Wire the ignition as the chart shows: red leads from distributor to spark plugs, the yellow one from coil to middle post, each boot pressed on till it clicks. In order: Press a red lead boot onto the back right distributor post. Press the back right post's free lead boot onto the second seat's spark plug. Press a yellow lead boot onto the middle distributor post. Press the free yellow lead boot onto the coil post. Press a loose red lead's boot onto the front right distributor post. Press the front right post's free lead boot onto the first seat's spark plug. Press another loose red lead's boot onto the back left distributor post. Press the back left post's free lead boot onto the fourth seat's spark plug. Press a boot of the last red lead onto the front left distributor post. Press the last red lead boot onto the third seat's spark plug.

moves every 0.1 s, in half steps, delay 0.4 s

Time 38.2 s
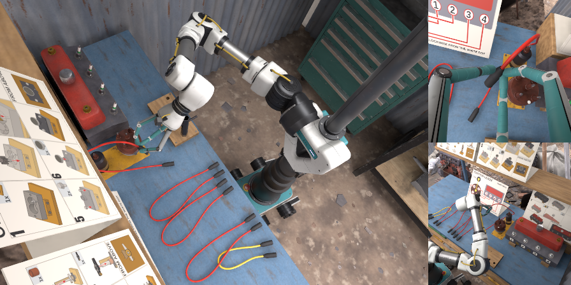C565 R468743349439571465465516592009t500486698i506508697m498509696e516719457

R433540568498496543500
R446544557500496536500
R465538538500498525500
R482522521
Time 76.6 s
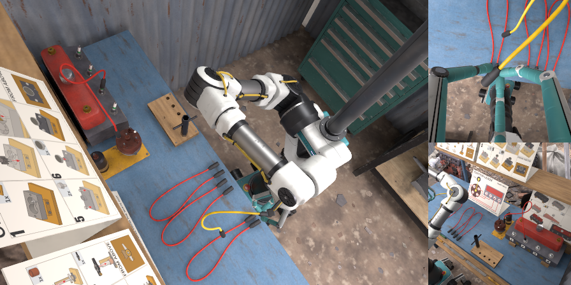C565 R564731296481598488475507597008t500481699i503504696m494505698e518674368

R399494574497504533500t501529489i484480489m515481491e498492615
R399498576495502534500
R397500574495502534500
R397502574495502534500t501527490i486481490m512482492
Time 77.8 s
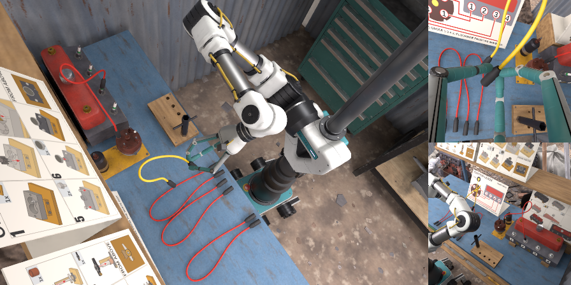C565 R510726331434573482477503597008t500481699i503503696m494504698e516674424

R398528572495504529500t501531488i482477487m517479489
R399534569497504527500t501526491i487479490m512481492
R399542569496502525500t501528490i485478489m514480491
R405552567499502522500t501527490i487479490m512481492
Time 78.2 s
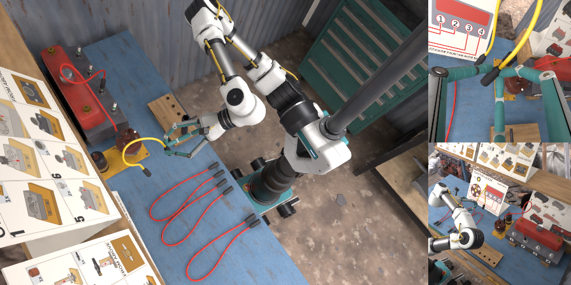C565 R491727343422559481478502597008t500481699i503503696m493504698e517685442

R409564566500502517500t501532487i484477487m516480489
R424566554500500511500t500535485i481475485m520478487
R446556538498500507500i479474484m522477486
R468538524i480474484
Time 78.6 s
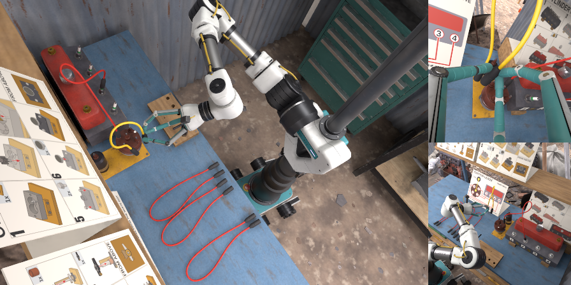C565 R471732357412544481479501598008t500480699i503503696m493503698e521700458

Rt500528490i489478490m512482492
Rt500525491i491481492m510483493
Ri491481492
Rt500529489
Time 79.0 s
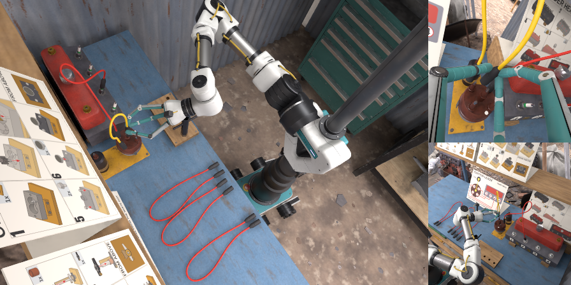C565 R457743366409537481480500598007t500480699i502502695m493503698e527713468

R504498499t500531488
Rt500530489
Rt500528489
hold
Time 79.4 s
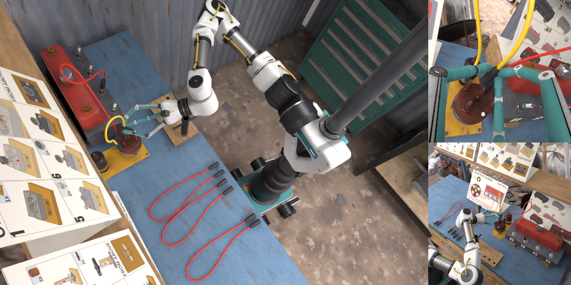C565 R454745368409536481480500598008t500479699i502502696m492502698e528715470

R505496496
Rt500529489i491482492
hold
hold
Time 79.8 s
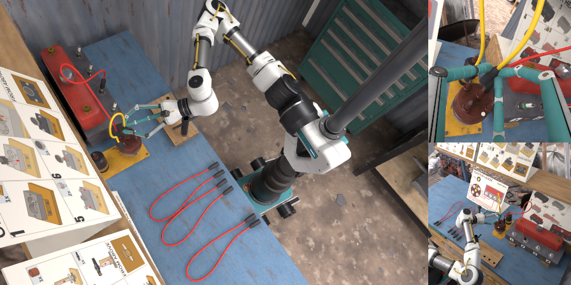C565 R455745368409536481480500598008t500479699i502502696m492502698e528715470

hold
hold
hold
hold
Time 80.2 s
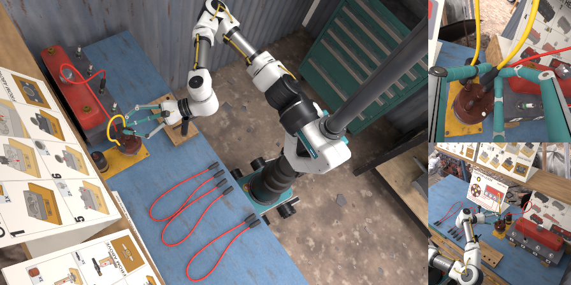C565 R455745368409536481480500598008t500479699i502502696m492502698e528714470

hold
hold
Ri492482493
hold
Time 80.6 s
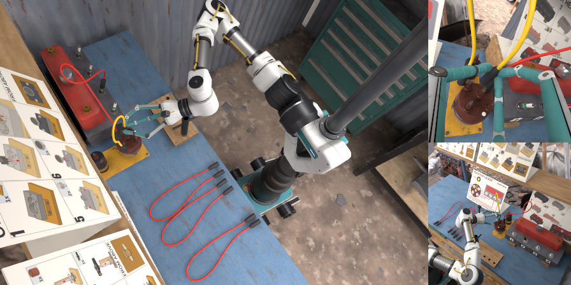C565 R455745367409536481480500598008t500479699i502502696m492502698e528714470

hold
hold
hold
hold
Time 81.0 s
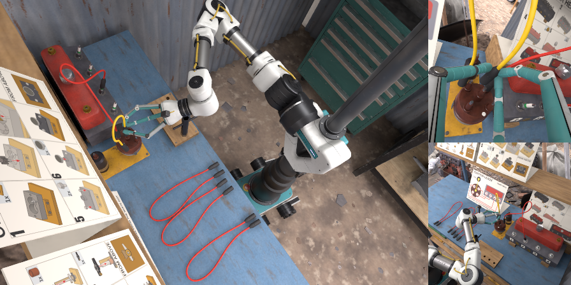C565 R455745368409536481480500598008t500479699i502502696m492502698e528714470

hold
R503498501506498500500
R501502502513496500500
R499504503516494498500
